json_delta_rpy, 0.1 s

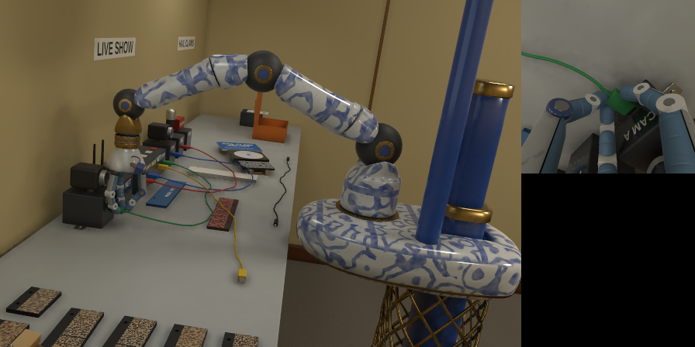R 659 100 49, -2 6 -100, 99 16 -1, 14, tips 0 -10 146, 22 12 147, -10 4 147. Base. Camera 248 1265 508, 7 -96 -27, -99 -10 12

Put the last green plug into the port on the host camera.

{"arm": {"position": {"x": 2.9, "y": -0.2, "z": 0.4}, "rotation": {"roll": 0.3, "pitch": -2.5, "yaw": 0.1}, "grip": 0.00}, "base": {"forward": -0.3, "left": 0.1, "turn_left": 0.0}}
